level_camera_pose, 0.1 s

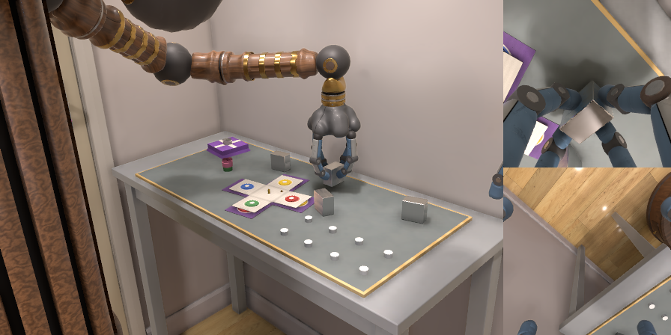R 423 356 620, 0 100 0, -65 0 76, 195, tips 0 -110 179, 109 0 179, 0 109 179, -109 0 179. L 179 533 1225, 0 100 1, 77 -1 64, 43, tips 0 30 178, 21 -1 179, -1 -32 179, -21 0 178. Camera 598, -3 39 92, 100 7 0
R606589405500600500435500576195t500500500i500500500m500500500r500500500 L545633556500600501577499564043t500500500i500500500m500500500r500500500

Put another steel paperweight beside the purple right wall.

R606589405500600500436500576195 L546633553500600501590500544028t500469482i455501466m502545471r542499467
